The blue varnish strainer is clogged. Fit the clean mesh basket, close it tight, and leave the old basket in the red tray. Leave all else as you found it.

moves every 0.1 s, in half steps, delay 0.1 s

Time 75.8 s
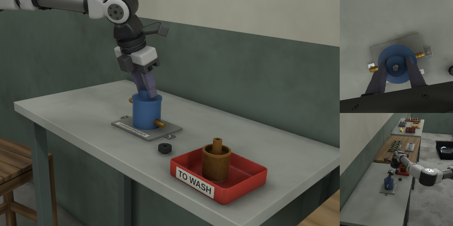C519 R489569488526594523566500425036e384511487

R500500500
R500498500500500500500
hold
hold
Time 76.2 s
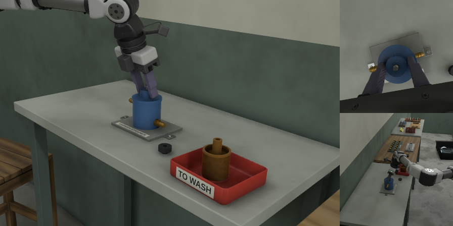C519 R489569488526594523566500425050e384511487

hold
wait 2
R500488500
R500474500
R500458500
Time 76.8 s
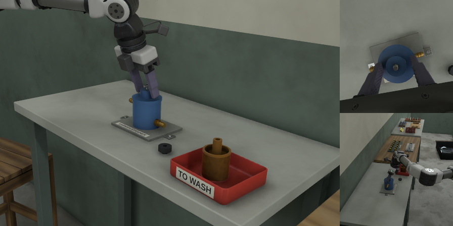C519 R489568487526594523566500425053e384510487

R501450496500498500494
R509458475493486503500
R515474454489474506500
R523492439488470508500
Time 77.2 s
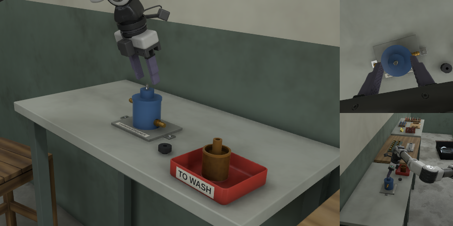C519 R490559485525594522569499428053e386506485

R524504433486468507500
R522514433486468507500
R521522435486468507500
R521530437486468507500
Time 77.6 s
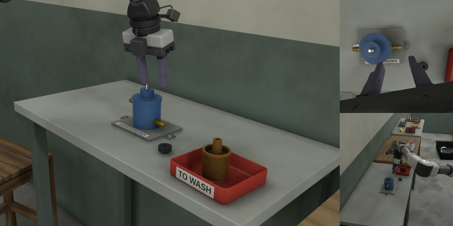C519 R494559471515597517584497447047e398503484

R519536438486468507500
R518544442487468505500
R516550450487468505500
R515554458486468507500
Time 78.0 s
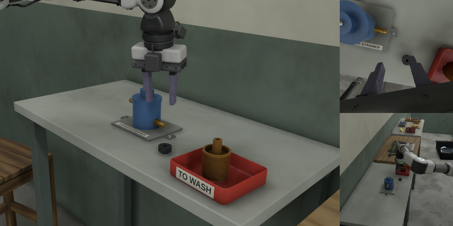C519 R499567458506599510595497469047e410505483

R512554464487470505500
R507542475491478504500
R503530486493486503500
R501514494
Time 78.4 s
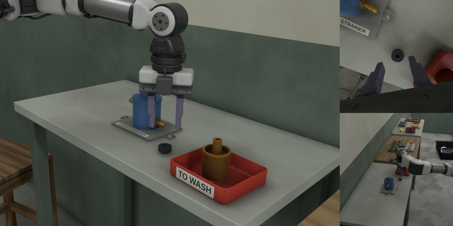C519 R501578450500600501599500490047e417511482

hold
R500500500500500500500
hold
R500502500
R500514500
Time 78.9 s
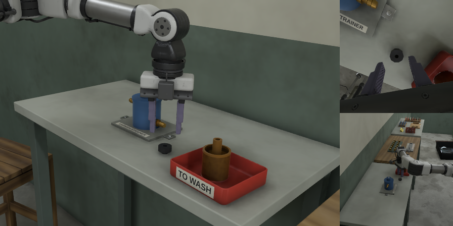C519 R501580450500600500600500493047e417512482

R500530500e504524503
R500540498
R500544498
R500538500
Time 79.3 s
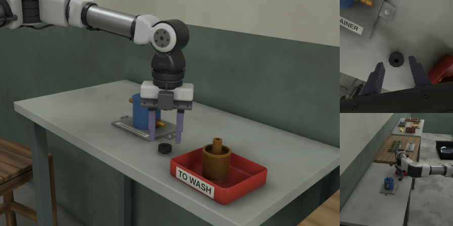C519 R501586450500600500600500493047e418516483

R500530500
R500518500
hold
hold
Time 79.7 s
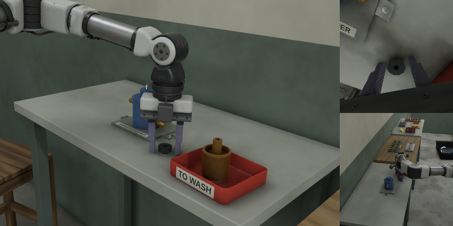C519 R501592450500600500600500493047e418519483

R500498500500500500460
R500500500500500500460
R500500500500500500460
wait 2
R500500500500500500469
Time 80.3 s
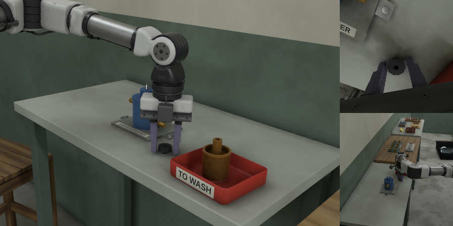C519 R501592450500600500600500493031e418519483

hold
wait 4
R500484502500492500500
R499464504500484500500
R498442508500478500500
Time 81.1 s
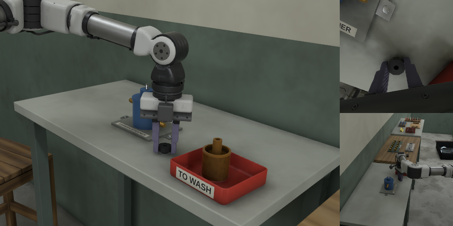C519 R501591450500600500600500495029e418519483

R495430513500470500500
R493424523500466500500
R489426533500464500500
R485430542500464502500
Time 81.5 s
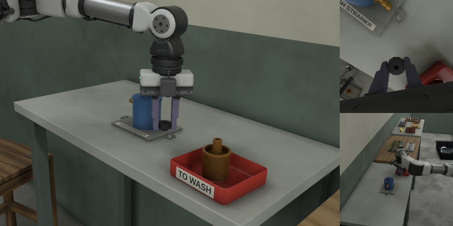C519 R500576453500600500599500516029e415511483

R484438550500466502500
R480446559500466500500
R476456567500464500500
R475466571500464500500
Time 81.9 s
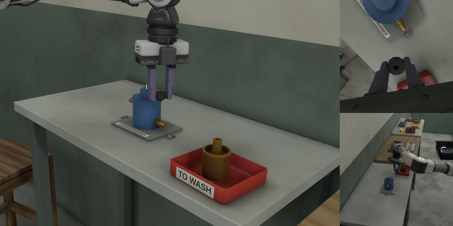C519 R497563463500600500591500541029e408503483

R475476572502466500500
R475488574502466500500
R475498571500468500500e474504505
R481508553500476500500e482512507
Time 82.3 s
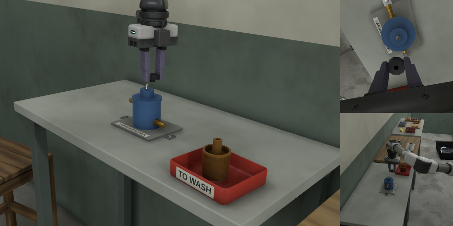C519 R492557479500600500577500564029e401500483

R489514533500484500500
R495510513
R499504504502498500500
R500500500
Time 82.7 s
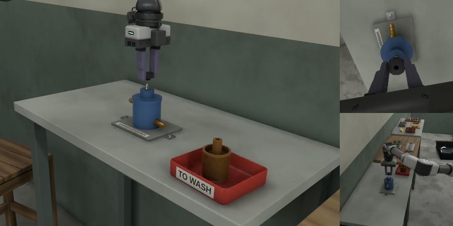C519 R489559487500600499568500573029e398502484

hold
hold
R500506500
R500514498
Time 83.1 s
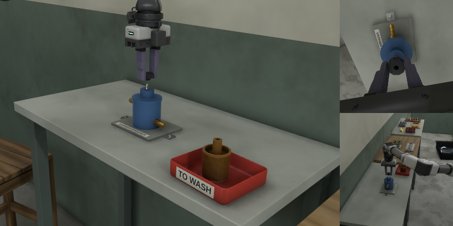C519 R489559487500600500568500573029e398502484

R500520498
R500520500
R500512500498500500500
hold
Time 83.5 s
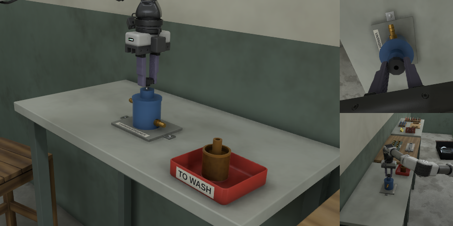C519 R489563487500600500568500573029e398503484

hold
R500506500
R500510500500508500500
R500508500500546500500
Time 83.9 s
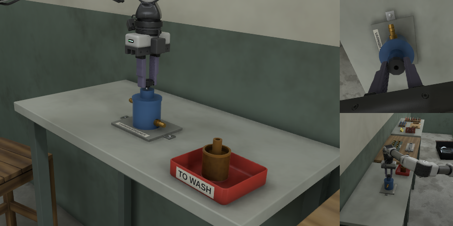C519 R489564487500600499568500573029e398504485

R500506500500586500500
R500506500500606500500
R500506500500612500500
R500506500500612500500
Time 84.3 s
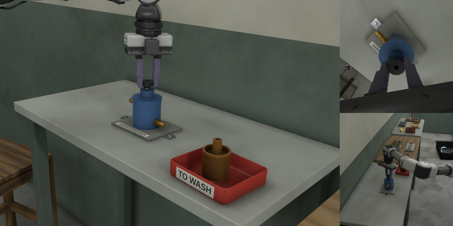C519 R489564487500600500598500519029e398507485

R500506500498612500500
R500506500498612500500
R500506500498612500500
R500506500498612500500
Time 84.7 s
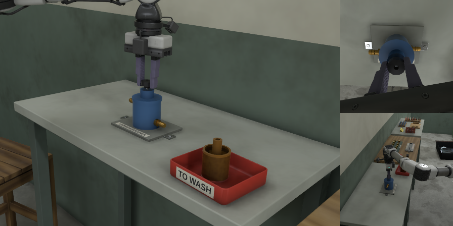C519 R489564487500600500581500441029e398510486

R502506500498612500500e501526504
R502506500498612500500
R502506498498612500500
R502506498496612499500
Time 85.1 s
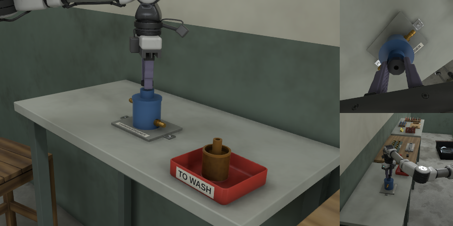C519 R489564487500600501511501401029e398514487

R502506498496612499500
R502506498498612500500
R500506498498612502500
R500506498498612502500
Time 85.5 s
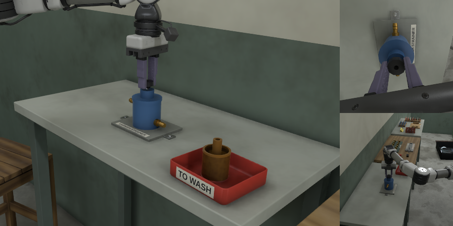C519 R489564487500600501435501424029e398516487

R500506498498612502500
R500506498498612502500
R500506498498612502500
R500506498498612502500
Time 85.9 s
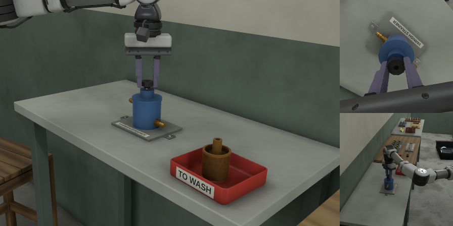C519 R489564487501600501400501496029e398518487

R500506498498612502500e506518501
R500506498498612502500
R500506498498612502500
R500506498498612502500
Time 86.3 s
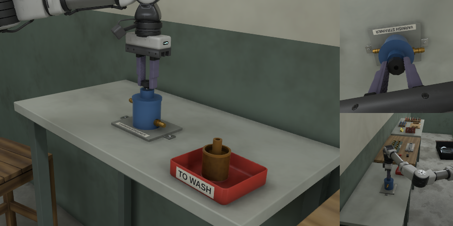C519 R489564487501600500429500571029e399521487

R500506498500606502500
R500506498500568502500
hold
hold
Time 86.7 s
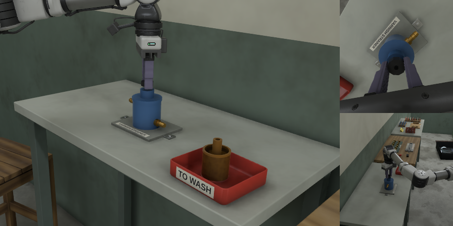C519 R489564487501600500481500598029e399521488

hold
R500500500500500500500
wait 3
R500502500500494502510
R500504498500488502500
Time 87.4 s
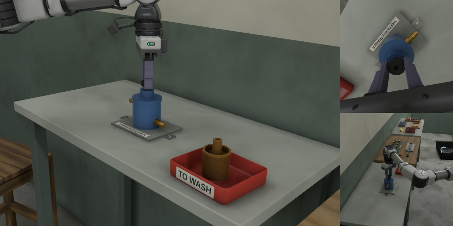C519 R489564487501600500481500598029e399521488

R500506498500484502500
R500506498500478502500
R500500500500446500500
R500498500500410500500
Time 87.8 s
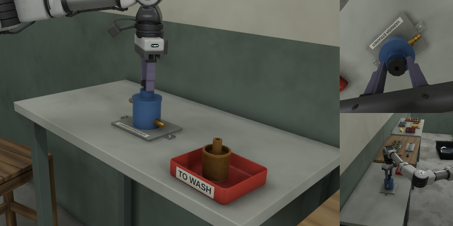C519 R489565487500600500465500594039e399521487

R498500500500394502500
R500500500500390502500
R500500500502390500500
R500498500502390500500
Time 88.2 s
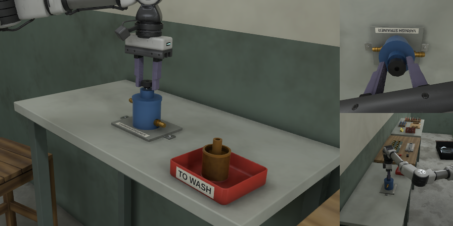C519 R489565487500600500409500542039e399520487

R500498500500390500500
R500500500500390500500
R500500500500390500500e500498500
R500500500502390500500
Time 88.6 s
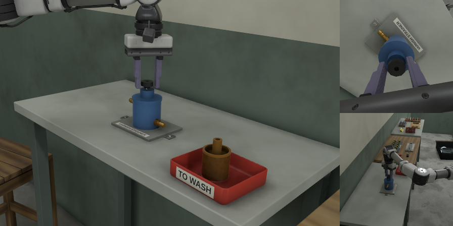C519 R489565487500600500407500462039e399517487

R500500502502390500500
R500500500500390500500
R500500500500390500500
R500500500500390500500
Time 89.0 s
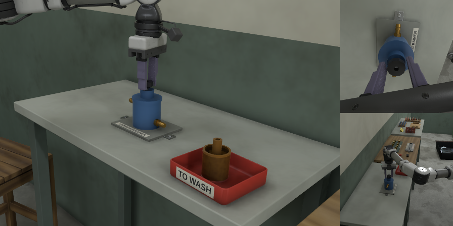C519 R489565487500600500465500406039e399516487

R500500500500390500500
R500500500500390500500
R500498500500392502500
R500498500500392502500
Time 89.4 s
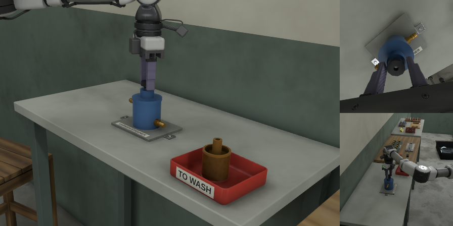C519 R489565487500600500544499410039e398513487

R500500500502390500500
R500500500502390500500e498488498
R500500500500390500500
R500500500500390500500
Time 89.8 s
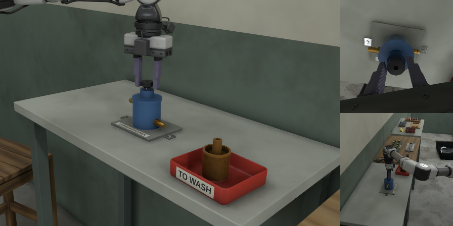C519 R489564487500600500596500471039e398509486

R500500500502390502500
R500498500500390502500
R500498500500390500500
R498500500502396500461
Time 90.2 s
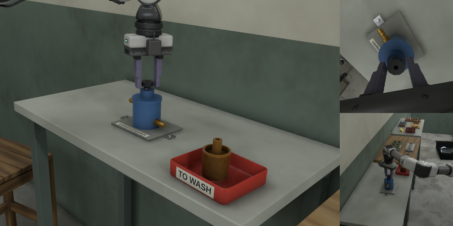C519 R489564487500600499587500550039e398505485

R500500500502430500500
R500500500500464500500
R500500500498480500500
R500500500500492500500
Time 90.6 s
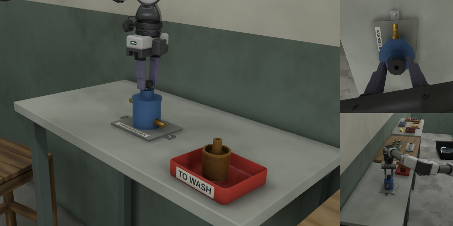C519 R489564487500600500556500583032e398502484

R500500500500536500500e501514504
R500500500500582500500
R500500500500602500500
R500500500498606500500
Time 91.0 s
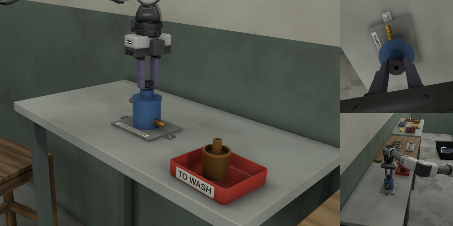C519 R489564487500600500582500558029e398504485

R500500500498608500500
R500500500498608500500
R500500500498606500500
R500500500498606500500
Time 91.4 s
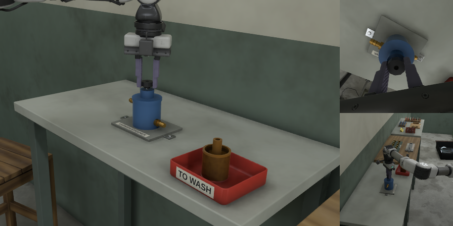C519 R489564487500600500598500482029e398508486

R500500500498606500500
R500500500498606500500
R502500500498606500500
R502500500498608500500e501526504
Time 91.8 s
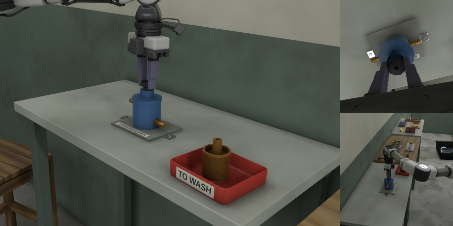C519 R489564487500600501557501418029e398511486

R502500500498608500500
R502500498498606500500
R502500498498606500500
R502500498498608502500
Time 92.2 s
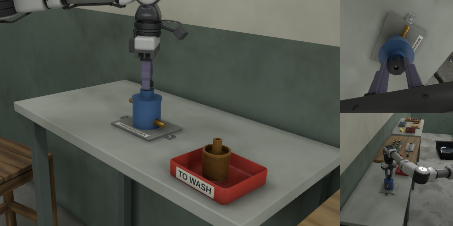C519 R489564487500600501481501402029e398515487

R500500498496608501500
R500500498496606501500
R500500498498606502500
R500500498498606502500
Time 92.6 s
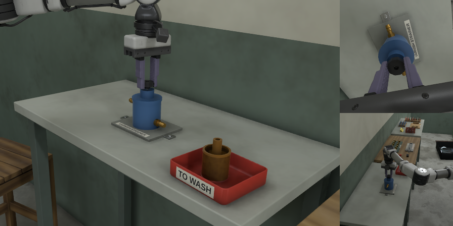C519 R489565487500600501416501445029e398517487

R500500498498608502500
R500500498498608502500
R500500498498606502500
R500500498498606502500
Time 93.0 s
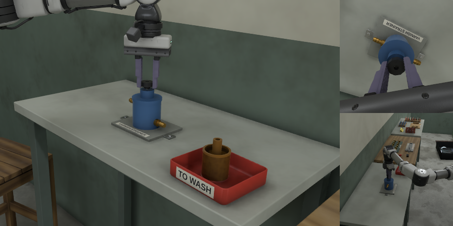C519 R489565487500600500402500522029e399519487

R500500498498608502500
R500500498498608500500
R500500498498606500500
R500500498498598500500e502510500
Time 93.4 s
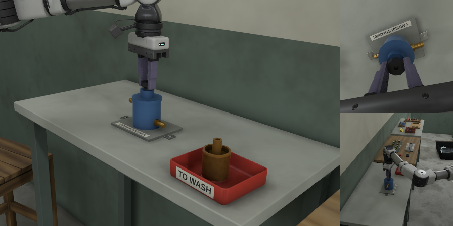C519 R489565487500600500447500585029e399520487

R500500498498562500500
R500500498498524500500
hold
hold
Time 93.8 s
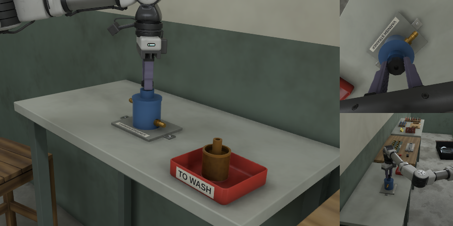C519 R489565487500600500482500598029e399521487

R500500498498492500510
R500500498500486500500
R500500498500484502500
R500500498498478500500
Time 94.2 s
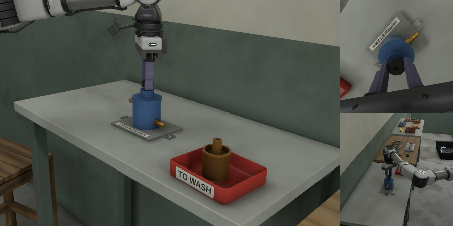C519 R489565487500600501476499597029e399521487

R500500498498444500500
R500500502500408502500
R500500502502394502500
R500500500502392500500e500498500
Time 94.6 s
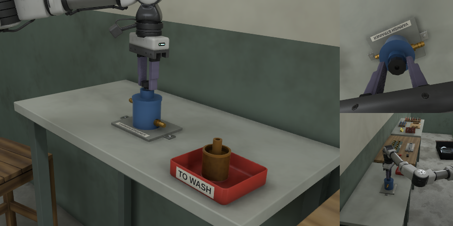C519 R489565487500600500433500575039e399520487

R500500500500390500500
R500500500500390500500
R500500502502390500500
R500500500502390500500
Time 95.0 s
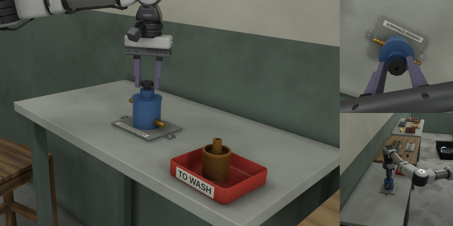C519 R489565487500600500400500503039e399519487

R500500500500390500500
R498500500500390500500
R500500500500390500500
R500500500500390500500
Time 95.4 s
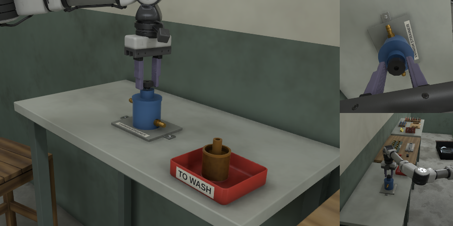C519 R489565487500600500430500429039e399517487

R500500500500390500500
R500500500500390500500
R500500500502390502500e502492498
R500500500502390502500
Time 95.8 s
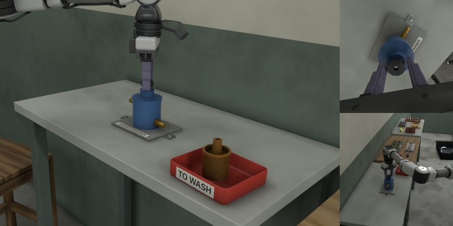C519 R489565487500600500505500400039e398514487

R500500500500390500500
R500500500500390500500
R500500500502390500500
R500500500502390500500
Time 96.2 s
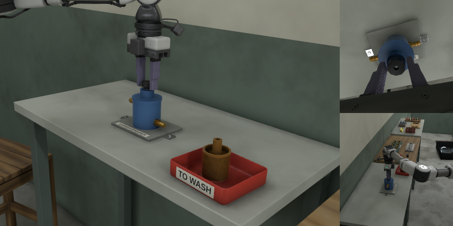C519 R489565487500600499576500435039e398512486

R500498500500390500500
R500498500500390500500
R500500500502390502500
R500500500500392502500e503486496
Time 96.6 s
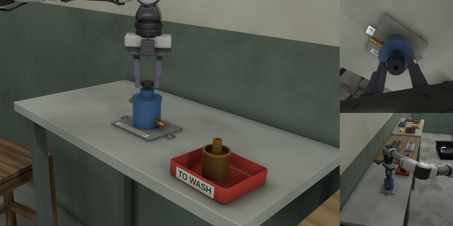C519 R489565487500600500599500512039e398508486

R500500500500392500500
R500500500502396500461
R500500500502428500500
R500500500500464500500
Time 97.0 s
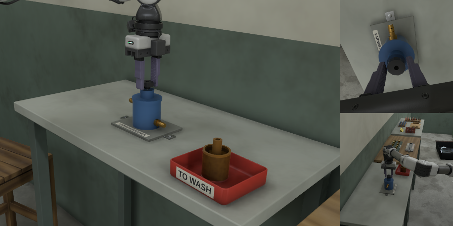C519 R489564487500600500564500577039e398504485

R498500500500482500500
hold
R500500500500534500500
R500500500498580500500
